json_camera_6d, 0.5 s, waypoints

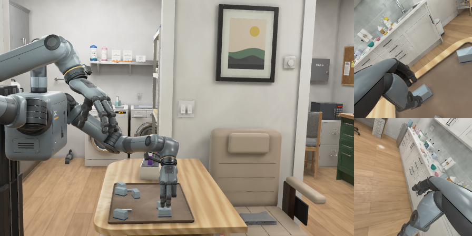R -226 22 1055, -3 99 14, 86 9 -51, 96, tips 17 -13 122, 29 106 123, 6 107 125, -18 107 121. L -47 317 1431, -3 100 9, -10 -9 99, 34, tips 17 -22 124, 26 -72 124, 6 -72 125, -13 -40 67. Base. Camera 1424, 3 -99 -13
{"right": {"position": [-0.226, 0.022, 1.055], "rotation": [0.515, -0.104, 0.851, 0.857, 0.094, -0.507], "gripper": 0.096, "thumb": [0.017, -0.013, 0.122], "index": [0.029, 0.106, 0.123], "middle": [0.006, 0.107, 0.125], "ring": [-0.018, 0.107, 0.121]}, "left": {"position": [-0.047, 0.317, 1.431], "rotation": [-0.995, -0.018, -0.102, -0.100, -0.092, 0.991], "gripper": 0.034, "thumb": [0.017, -0.022, 0.124], "index": [0.026, -0.072, 0.124], "middle": [0.006, -0.072, 0.125], "ring": [-0.013, -0.040, 0.067]}, "base": [0.000, 0.000, 0.000]}

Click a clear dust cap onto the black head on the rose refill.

{"right": {"position": [-0.226, 0.022, 1.056], "rotation": [0.514, -0.104, 0.851, 0.857, 0.094, -0.507], "gripper": 0.096, "thumb": [0.017, -0.013, 0.122], "index": [0.029, 0.106, 0.124], "middle": [0.006, 0.107, 0.125], "ring": [-0.018, 0.107, 0.121]}, "left": {"position": [-0.047, 0.347, 1.435], "rotation": [-0.994, -0.015, -0.111, -0.109, -0.084, 0.990], "gripper": 0.034, "thumb": [0.017, -0.022, 0.124], "index": [0.026, -0.072, 0.124], "middle": [0.006, -0.072, 0.125], "ring": [-0.013, -0.041, 0.066]}, "base": [0.000, 0.000, 0.000]}
